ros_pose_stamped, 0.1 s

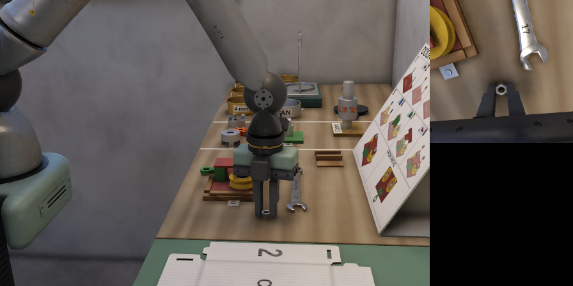R 96 -482 15, 0 0 -100, -22 -98 0, 16. Camera -811 -531 459, 94 14 -32, 14 -99 -4
pose: {position: {x: 0.0964, y: -0.4822, z: 0.0146}, orientation: {x: -0.994, y: 0.109, z: 0.000, w: 0.002}}
gripper: {position: 0.0161}

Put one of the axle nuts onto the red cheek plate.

pose: {position: {x: 0.0964, y: -0.4822, z: 0.0406}, orientation: {x: -0.994, y: 0.109, z: 0.000, w: 0.001}}
gripper: {position: 0.0000}
